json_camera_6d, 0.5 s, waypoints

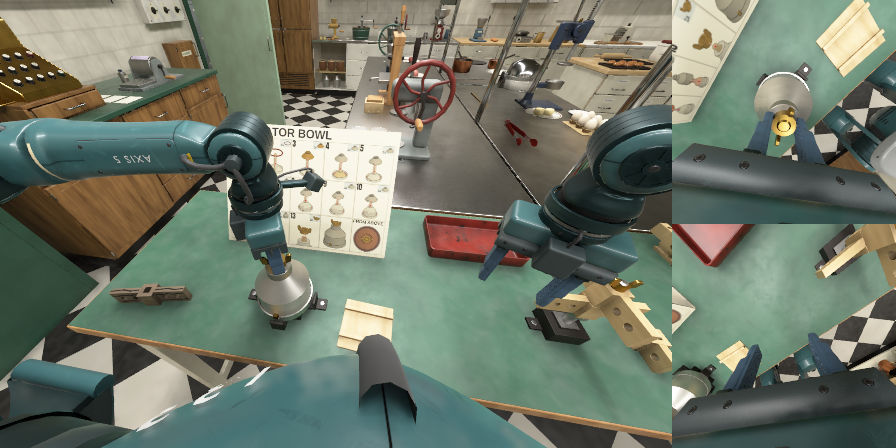R 263 88 343, 0 72 69, 83 38 -40, 66. L -105 62 410, 1 72 69, 30 66 -69, 31. Base. Camera 1356, 0 -72 -69
{"right": {"position": [0.263, 0.088, 0.343], "rotation": [0.556, -0.572, 0.603, 0.831, 0.385, -0.402], "gripper": 0.066}, "left": {"position": [-0.105, 0.062, 0.410], "rotation": [0.953, -0.217, 0.211, 0.302, 0.657, -0.691], "gripper": 0.031}, "base": [0.000, 0.000, 0.000]}

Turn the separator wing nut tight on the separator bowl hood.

{"right": {"position": [0.263, 0.087, 0.343], "rotation": [0.552, -0.579, 0.600, 0.834, 0.380, -0.400], "gripper": 0.066}, "left": {"position": [-0.106, 0.062, 0.410], "rotation": [0.493, -0.607, 0.623, 0.870, 0.334, -0.363], "gripper": 0.062}, "base": [0.000, 0.001, 0.000]}
